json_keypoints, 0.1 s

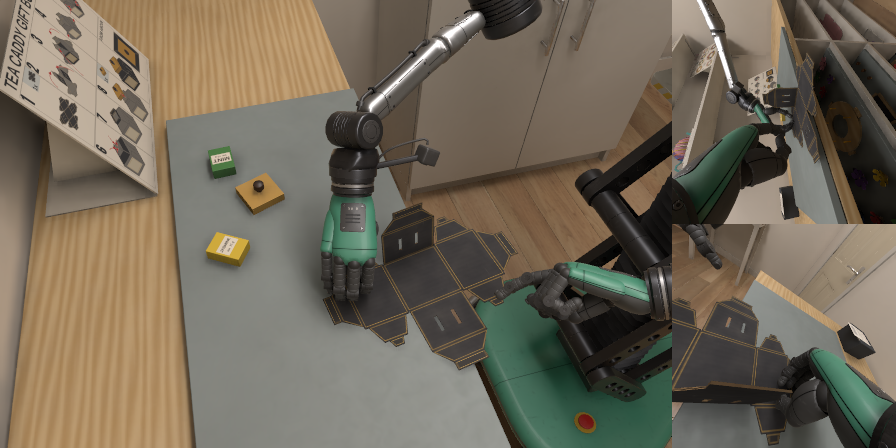R 572 -2 35, 0 1 -100, 30 95 1, 9, tips 17 42 119, 21 63 123, 4 70 124, -12 77 122, -28 79 110. L 400 178 103, 76 21 -62, -35 93 -12, 0, tips 33 -79 95, 29 -109 121, 5 -40 65, -10 -37 59, -22 -37 55. Base. Camera 715 456 742, -14 -62 -77, -97 25 -2
{"right": {"points": [571.9, -3.1, 154.5, 567.8, -15.8, 34.4, 576.4, 12.0, 34.7], "thumb": [17.1, 42.3, 119.1], "index": [20.6, 63.2, 123.1], "middle": [4.1, 69.7, 123.9], "ring": [-12.3, 77.5, 121.5], "little": [-27.8, 79.1, 109.7]}, "left": {"points": [308.9, 152.9, 177.7, 396.1, 186.9, 101.8, 403.1, 168.3, 104.3], "thumb": [32.7, -78.9, 94.9], "index": [28.7, -109.4, 120.9], "middle": [5.5, -40.3, 65.1], "ring": [-10.2, -37.5, 59.2], "little": [-22.1, -37.4, 55.3]}, "base": [0.0, 0.0, 0.000]}

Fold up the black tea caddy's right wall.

{"right": {"points": [572.0, -3.1, 149.2, 562.4, -33.5, 28.8, 582.1, 29.8, 29.5], "thumb": [15.0, 15.3, 124.1], "index": [20.6, 78.2, 125.1], "middle": [4.1, 78.7, 124.9], "ring": [-12.3, 78.5, 121.5], "little": [-27.8, 81.1, 109.7]}, "left": {"points": [308.8, 153.0, 177.7, 395.9, 187.0, 101.9, 403.0, 168.4, 104.4], "thumb": [31.7, -77.9, 94.9], "middle": [5.5, -40.4, 64.4], "ring": [-10.2, -37.4, 58.8], "little": [-21.7, -37.6, 54.4]}, "base": [0.1, -0.1, 0.000]}
